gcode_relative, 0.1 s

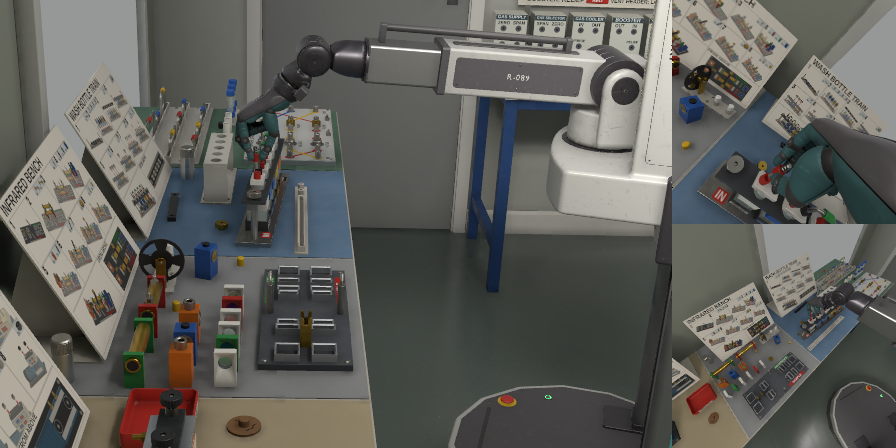R 717 246 177, -1 0 -100, 98 21 -1, 7, tips 15 36 122, 24 58 122, 6 59 123, -8 30 69, -17 31 61. Base. Camera 61 2127 849, 23 -90 -38, -96 -26 3

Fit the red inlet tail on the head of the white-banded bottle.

G91 G1 X0.0 Y0.0 Z0.0 A-0.1 B-0.5 C0.0 S0.0
